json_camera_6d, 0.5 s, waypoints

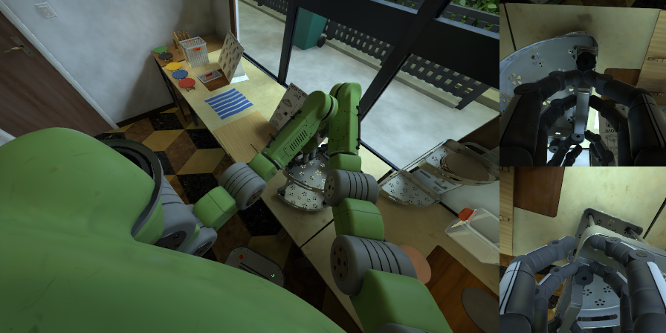R 305 -91 744, 1 52 85, 79 52 -33, 14, tips 18 -15 147, 18 15 146, -18 16 147, -18 -14 146. L 198 -33 685, 1 53 85, -57 -69 44, 0, tips 18 8 143, 18 -8 143, -18 -13 147, -18 14 146. Base. Camera 902, 0 -53 -85
{"right": {"position": [0.305, -0.091, 0.744], "rotation": [0.612, -0.678, 0.408, 0.791, 0.515, -0.331], "gripper": 0.014, "thumb": [0.018, -0.015, 0.147], "index": [0.018, 0.015, 0.146], "middle": [-0.018, 0.016, 0.147], "ring": [-0.018, -0.014, 0.146]}, "left": {"position": [0.198, -0.033, 0.685], "rotation": [-0.819, 0.489, -0.301, -0.574, -0.693, 0.437], "gripper": 0.000, "thumb": [0.018, 0.008, 0.143], "index": [0.018, -0.008, 0.143], "middle": [-0.018, -0.013, 0.147], "ring": [-0.018, 0.014, 0.146]}, "base": [0.000, 0.000, 0.000]}

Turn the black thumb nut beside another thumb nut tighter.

{"right": {"position": [0.302, -0.089, 0.745], "rotation": [0.642, -0.653, 0.402, 0.767, 0.545, -0.338], "gripper": 0.029, "thumb": [0.018, -0.022, 0.147], "index": [0.018, 0.023, 0.146], "middle": [-0.018, 0.016, 0.144], "ring": [-0.018, -0.022, 0.145]}, "left": {"position": [0.199, -0.033, 0.686], "rotation": [-0.819, 0.490, -0.300, -0.574, -0.692, 0.437], "gripper": 0.000, "thumb": [0.018, -0.015, 0.129], "index": [0.018, 0.024, 0.121], "middle": [-0.018, 0.030, 0.117], "ring": [-0.018, -0.027, 0.118]}, "base": [0.000, 0.000, 0.000]}
